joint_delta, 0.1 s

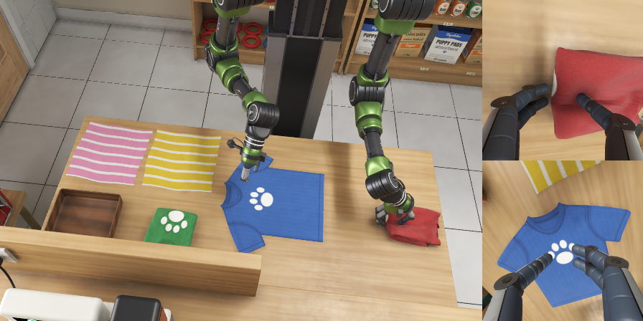R joints -26 -25 132 -28 -78 -135, 336 -151 132, -1 0 -100, -94 34 0, 29, tips 0 -24 146, 12 22 147, -12 22 147. L joints 4 -8 98 -47 -84 -96, 417 340 25, 1 12 -99, 7 99 12, 41, tips 0 30 146, 12 -29 147, -12 -29 147. Torso joints 688. Base. Camera 1111 -173 1356, -56 -1 -83, -7 100 4

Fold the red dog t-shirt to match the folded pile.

R500500500500500500499t500500500i500500500m500500500 L500501490500506507499t500500500i500500500m500500500
